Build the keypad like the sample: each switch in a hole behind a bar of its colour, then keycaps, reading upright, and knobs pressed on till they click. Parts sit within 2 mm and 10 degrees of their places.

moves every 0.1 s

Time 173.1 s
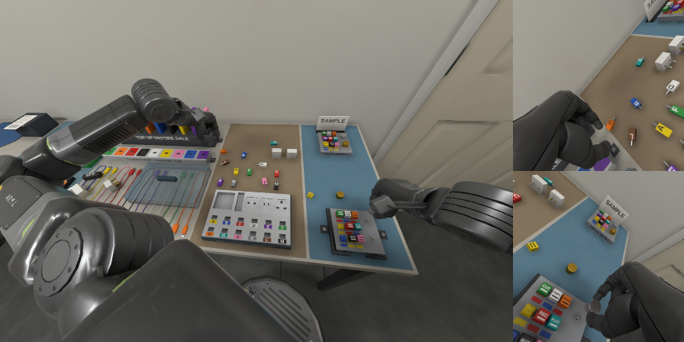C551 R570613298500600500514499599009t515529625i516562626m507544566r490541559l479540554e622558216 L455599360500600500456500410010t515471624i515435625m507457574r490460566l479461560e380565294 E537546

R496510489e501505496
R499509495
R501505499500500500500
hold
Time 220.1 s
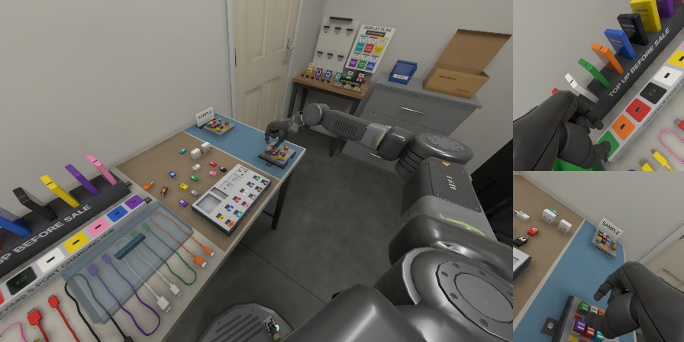C545 R522612395480598508426480564010t515529625i515564626m507544572r490541562l478540557e599564317 L360602243500600500563500423010t515471624i516436625m506457574r490460566l479461560e388569148 E471540

R496495503503503507500r500500502
Rr500500502
Rm500499501
Rr500499501l501499501
Rr500499501
Rt504502500i500505500m500500501
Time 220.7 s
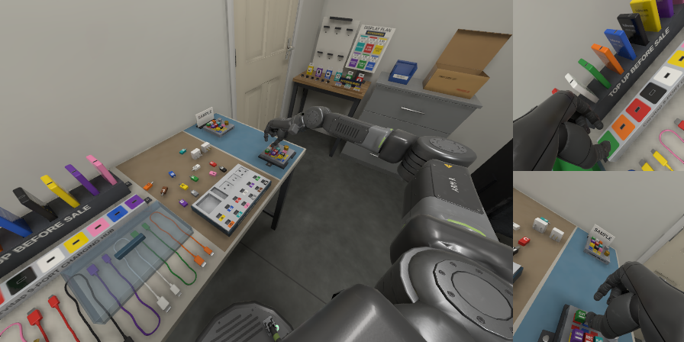C545 R520611396474596511429474565010t515529625i515564626m507543574r490541565l478540559e600564316 L360602243500600500563500423010t515471624i516436625m506457574r490460566l479461560e388569148 E471540

Rt528514496i499521500m499502517r500499507l500500501
Rt547532484i500552491m497526544r499506531l500500514
Rt547549468i508564479m496578545r495545554l492521540
Rt522557457i509553476m498606511r493597531l483563538
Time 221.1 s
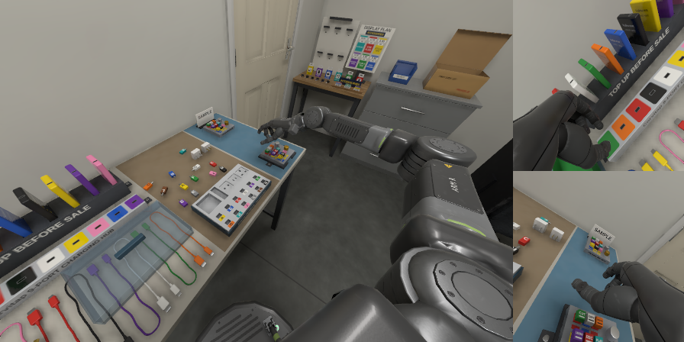C545 R520611396474596511429474565025t567565605i518621615m503589626r489559611l477546587e600564316 L360602243500600500564500423010t515471624i516436625m506457574r490460566l479461560e388569148 E471540

Rt498548461i509529481m501585486r494593506l478580512
Rt486529477i506511491m502540478r496559483l486563489
Rt491510492i502500501m501508493r500515491l496527485
Rt496494506i496481515m500478514r500495504l501505496
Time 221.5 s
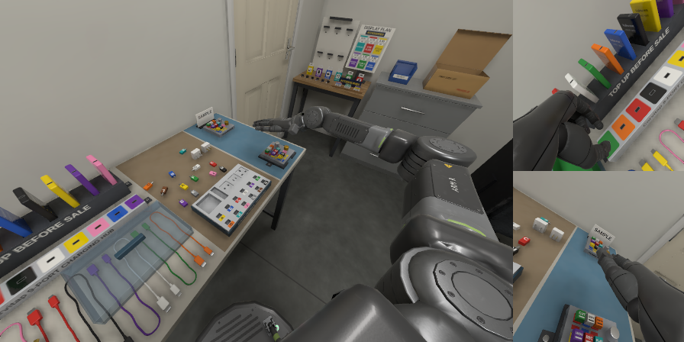C545 R520611396474596511429474565027t558603574i525639603m504651605r483638605l459619589e600564316 L360602243500600500563500423010t515471624i516436625m506457574r490460566l479461560e388569148 E471540

Rt495479513i491448527m499428518r502457516l502484510
Rt485465513i492420521m501399485r505415497l511442511
Rt472456504i496433509m502418456r506414461l517422482
Rt472461495m503461453r505445451l515439464
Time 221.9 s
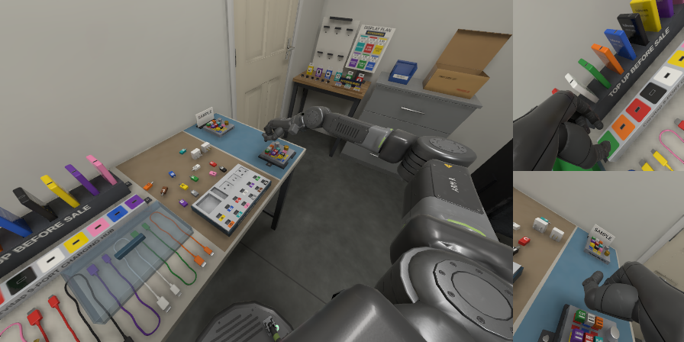C545 R520611396474596511429474565000t538564587i516558627m505546589r489546592l470549590e600564316 L360602243500600500563500423010t515471624i516436625m506457574r490460566l479461560e388569148 E471540

Rm501492476r502483465l510475462
Rt490489495i500496499m500499492l504497484
Rt494497497i500498499m500500497r500499494l502500494
R500504500t498498499r500501495l500500496
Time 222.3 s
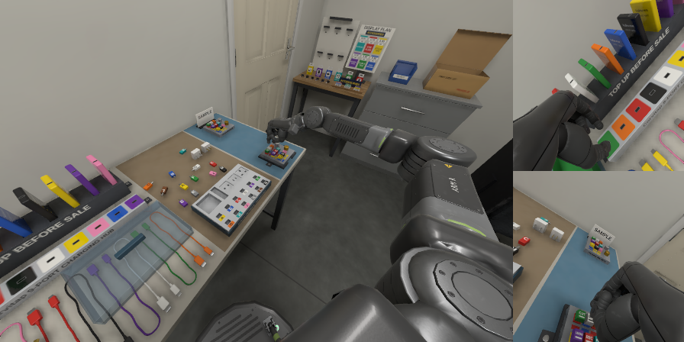C545 R520611396474596511429474565000t523546582i517549625m506544575r490539569l478539562e600564316 L360602243500600500564500423010t515471624i516436625m506457574r490460566l479461560e388569148 E471540

R501512500t498498499i500498499
R501518499t498499498i500498500l500500498e499502501
R500519500i500497499
R500515500t499500499i500498500
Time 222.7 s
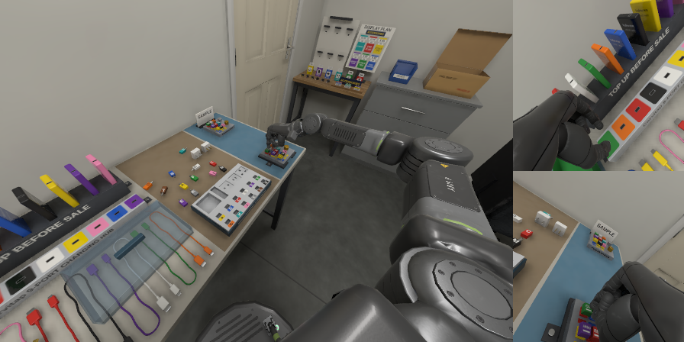C546 R520617396474596511429474565000t521544580i517546624m506544574r490541566l478539560e600565317 L360601243500600500564500423010t515471624i516436625m506457574r490460566l479461560e388569148 E471540

R500511500i500501500
R500508500i500501501
R500508500i500499500
R500511499i500501500
